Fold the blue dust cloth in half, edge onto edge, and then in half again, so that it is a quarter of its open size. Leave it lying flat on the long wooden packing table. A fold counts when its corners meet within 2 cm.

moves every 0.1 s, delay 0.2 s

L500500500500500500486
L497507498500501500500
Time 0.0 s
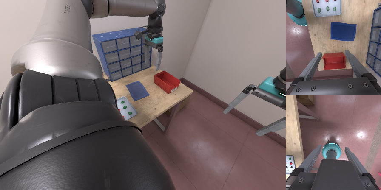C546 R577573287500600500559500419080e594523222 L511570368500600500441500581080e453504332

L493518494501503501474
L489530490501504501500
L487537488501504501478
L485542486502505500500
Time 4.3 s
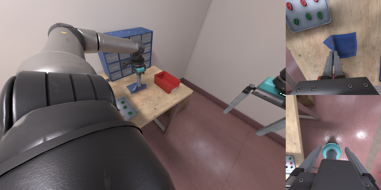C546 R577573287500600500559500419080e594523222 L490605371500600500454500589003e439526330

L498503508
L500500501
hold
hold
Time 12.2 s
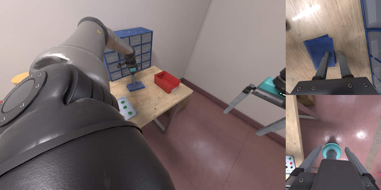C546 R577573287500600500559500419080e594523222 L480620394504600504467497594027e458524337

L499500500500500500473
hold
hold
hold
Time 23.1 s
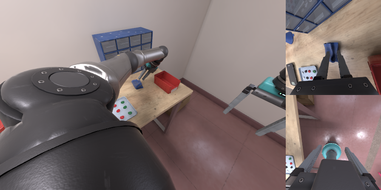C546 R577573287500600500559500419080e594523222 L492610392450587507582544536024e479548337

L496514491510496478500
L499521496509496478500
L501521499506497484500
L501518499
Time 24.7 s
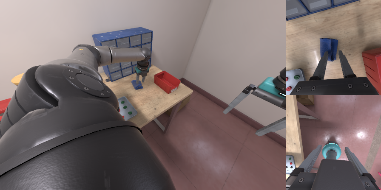C546 R577573287500600500559500419080e594523222 L492611386488597523589500546039e447541333

L502462481
L501471482
L501481487
L501491493
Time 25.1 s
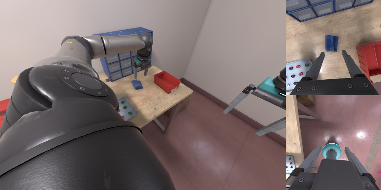C546 R577573287500600500559500419080e594523222 L493594379488597523589500546060e442534332

hold
hold
hold
L498508507496501510480
L496516515492503520460e544528515
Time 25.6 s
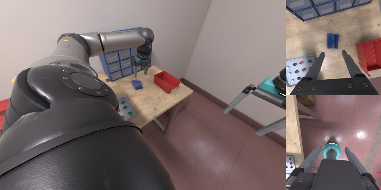C546 R577573287500600500559500419080e594523222 L493591377488597522589500546060e441532331

L496523520489504523500e555529514
L494524522490503523500
L493524519491503521500
L495521516493503518500
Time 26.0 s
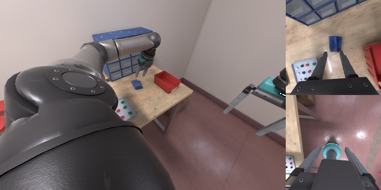C546 R577573287500600500559500419080e594523222 L491596382467594513588525542036e456541336

L496519514494503515500
L497517511497502509500
L498515508500501504500
L498510505
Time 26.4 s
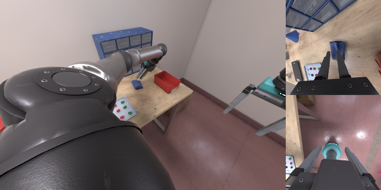C546 R577573287500600500559500419080e594523222 L489606390444583503579552533020e479548337

hold
hold
hold
L495507502
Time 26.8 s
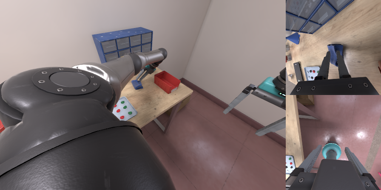C546 R577573287500600500559500419080e594523222 L488610392441581503577555533020e485549335

L491513504
L491513503
L494508501
L497504500
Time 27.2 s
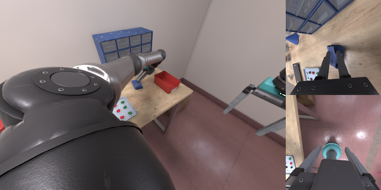C546 R577573287500600500559500419080e594523222 L486613393441581503577555533020e486550335

hold
hold
L500500500499500500480
hold
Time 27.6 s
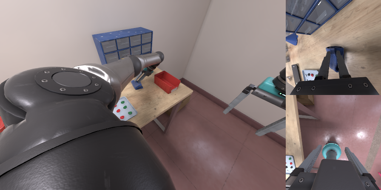C546 R577573287500600500559500419080e594523222 L484615393441581504577555533020e485551335

L501500500500500500500
hold
hold
hold
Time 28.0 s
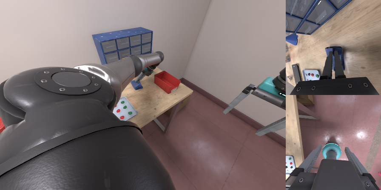C546 R577573287500600500559500419080e594523222 L484615393441581503577555533002e486551335

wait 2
L500495500500501499500
L500490501
L501489501501502498500
L505491501501504498500
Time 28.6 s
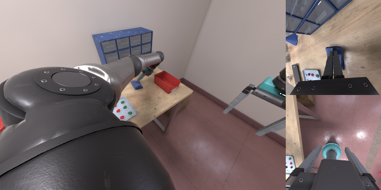C546 R577573287500600500559500419080e594523222 L484615393441581504577555532001e484551335

L507497502501504498500
L509503503501504498500
L509509503501504497500
L507512502500504497500
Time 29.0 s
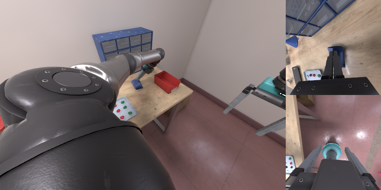C546 R577573287500600500559500419080e594523222 L486611394444583507580552529001e480549336

L504512501500503498500
L503510501
L501506501
hold
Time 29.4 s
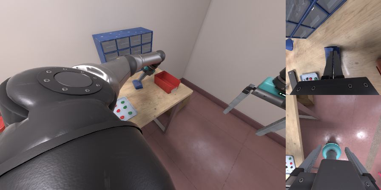C546 R577573287500600500559500419080e594523222 L489616394447584511584549525001e481551336

L500500500
hold
L500500500500500500512
hold
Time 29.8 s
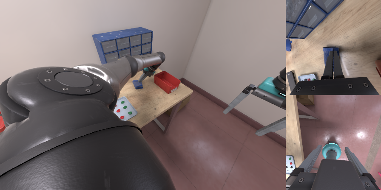C546 R577573287500600500559500419080e594523222 L490617395448584511584549525001e482552335

hold
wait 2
L503498501
L507494502500500500510
L509490502
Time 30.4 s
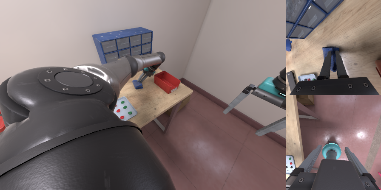C546 R577573287500600500559500419080e594523222 L490617395448584511584549525013e482552335

L507486501500500500523
L502482500
L498480500
L497487500
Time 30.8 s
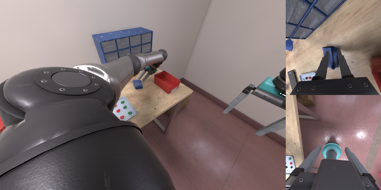C546 R577573287500600500559500419080e594523222 L493613395448584511584549525032e485550335

hold
hold
hold
L493502498498499490484
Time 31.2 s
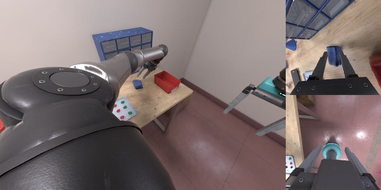C546 R577573287500600500559500419080e594523222 L492608395448585511584548525040e482548336

L485504497497499480469
L476504496496499476500
L475504494496499476500
L475504494496499475500
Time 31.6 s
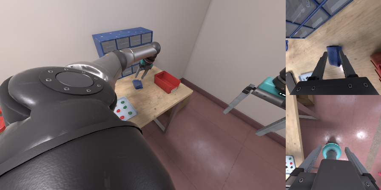C546 R577573287500600500559500419080e594523222 L488609394464593508591533525040e471547337

L475505495496500477500
L481505496498500485500
L489505497
hold
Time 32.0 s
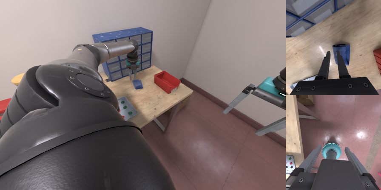C546 R577573287500600500559500419080e594523222 L477610392497600504597502525015e447541333

L498502500
hold
hold
L502506500
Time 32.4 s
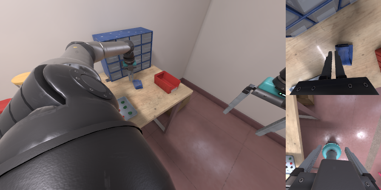C546 R577573287500600500559500419080e594523222 L475611392499600504597500525008e443538332

L504511501
L506512502
L507508502
L508506502
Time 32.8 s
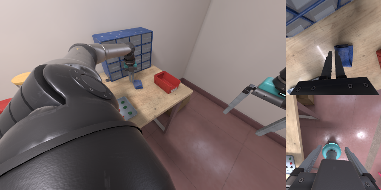C546 R577573287500600500559500419080e594523222 L476614392499600504597500525008e445540332

L508505502
L508505502
L507504502
hold
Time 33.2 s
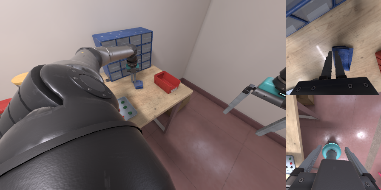C546 R577573287500600500559500419080e594523222 L479617393499600504597500525008e448543333

L501501500
hold
hold
L501493500
L501486501499500501516
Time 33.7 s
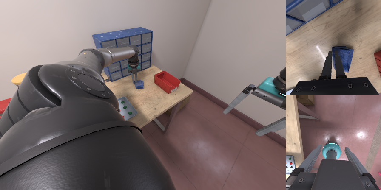C546 R577573287500600500559500419080e594523222 L481618393499600504597500525008e450545333

L503483501499501503500
L505486501499503506532
L511493502499504508500
L517499503498503508534
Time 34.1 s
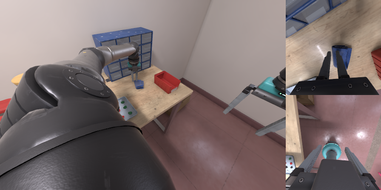C546 R577573287500600500559500419080e594523222 L482613393497600503597502524020e451544334

L520501504498503507500
L519501503499503507500
L512500502500502505500
L504500501500501502500
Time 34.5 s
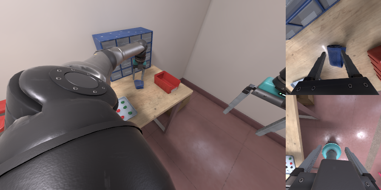C546 R577573287500600500559500419080e594523222 L488612395486599501597513519056e463546336

hold
hold
L500507498500500501504
L501514496500500502500
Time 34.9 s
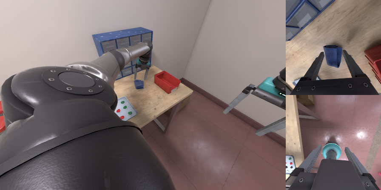C546 R577573287500600500559500419080e594523222 L491612395482598500597518517063e469547337

L500516496
L500513498
L500509500
L500505500500500500495
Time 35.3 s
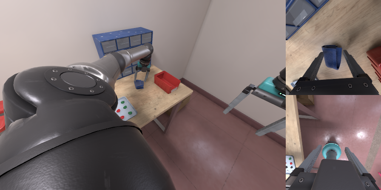C546 R577573287500600500559500419080e594523222 L491616394480598500597520517067e469549336

L499502500
L498500500500500500491
L497499500
L496499499500500500495
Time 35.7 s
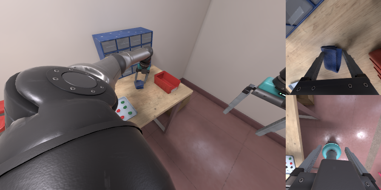C546 R577573287500600500559500419080e594523222 L491619394480598500597520517062e470550336

L496499499
L497500500
hold
L499500500
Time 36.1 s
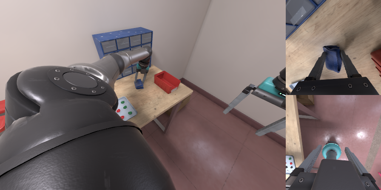C546 R577573287500600500559500419080e594523222 L489619394480598500597520517049e468550336

hold
L500500500500500500503
hold
L500500500500500500497
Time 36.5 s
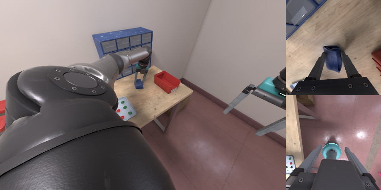C546 R577573287500600500559500419080e594523222 L489619394480598500597520517050e467550336

hold
hold
hold
L500499500499500505500
L499498500498500509497
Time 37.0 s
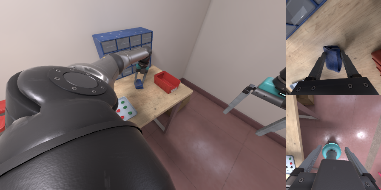C546 R577573287500600500559500419080e594523222 L489619394480598500597520517049e467550336

L500497499498500511496
L498497499499500510500
L499498500499500506503
hold
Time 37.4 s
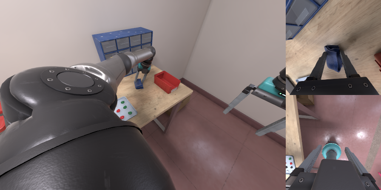C546 R577573287500600500559500419080e594523222 L488618393468595498593532516045e475550336

hold
hold
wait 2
L500499500500500500510
L500497500500500500512
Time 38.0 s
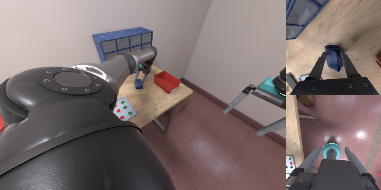C546 R577573287500600500559500419080e594523222 L488618393465593497592535516048e479549336

L500489500
L500482500501500499492
L498480500501500493500
L495482500502500486474e455487501
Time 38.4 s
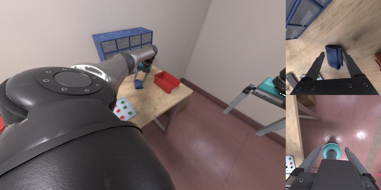C546 R577573287500600500559500419080e594523222 L488614393465594497592535516058e478549336

L493487499502500482500e450487498
L492492498502500482466
L493497498502500485500
L493500499502500488500
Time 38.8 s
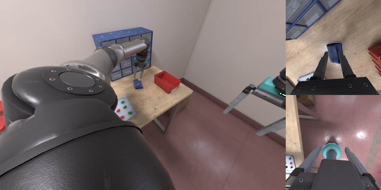C546 R577573287500600500559500419080e594523222 L486607393485599501597515517030e462544337

L496501499501500493500
L499500500500500497500
L501500500
hold
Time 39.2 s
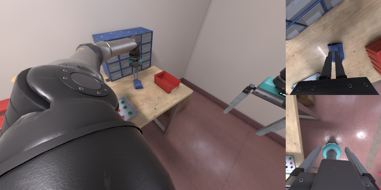C546 R577573287500600500559500419080e594523222 L484607393499600503599501517008e449540334

L500500500500500502503
L503502500501499510500
L507504501503498518507
L509504501504499522500
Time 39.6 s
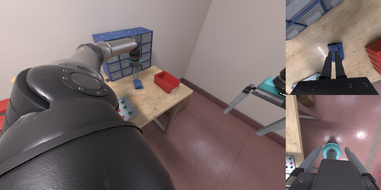C546 R577573287500600500559500419080e594523222 L484607393496600503598503517011e450541334

L508503501504499523504
L508503500503498523500
L509502500503498521500
L506500500502499514500
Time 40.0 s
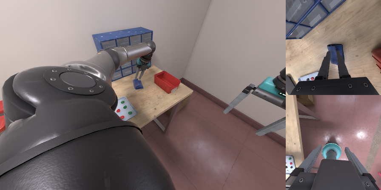C546 R577573287500600500559500419080e594523222 L487609393465593507592533520019e464546337

L501500501501500505500
hold
hold
L495507500
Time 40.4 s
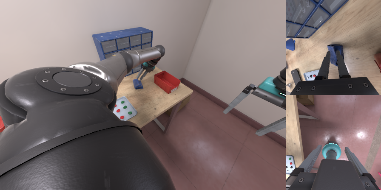C546 R577573287500600500559500419080e594523222 L489609393450586508585547522019e477548337

L490513501
L490513502
L493509501
hold
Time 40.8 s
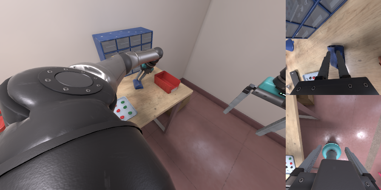C546 R577573287500600500559500419080e594523222 L487613393450586508585547522019e476549336

L499501501
hold
L500500500500500500480
hold
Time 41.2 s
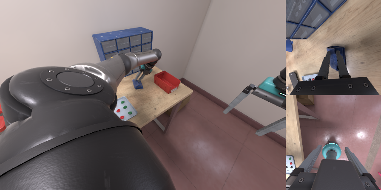C546 R577573287500600500559500419080e594523222 L485614394450586508585547522019e475550336

hold
hold
hold
hold
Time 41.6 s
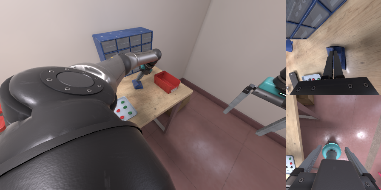C546 R577573287500600500559500419080e594523222 L485614394450586508585547522002e475550336

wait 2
L499494500
L497487499
L498485499
L500488500500501501500
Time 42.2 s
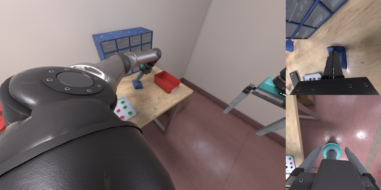C546 R577573287500600500559500419080e594523222 L485612394450586508585547522001e474550336

L506495502
L511503503500502502500
L512509503500503502500
L511512502
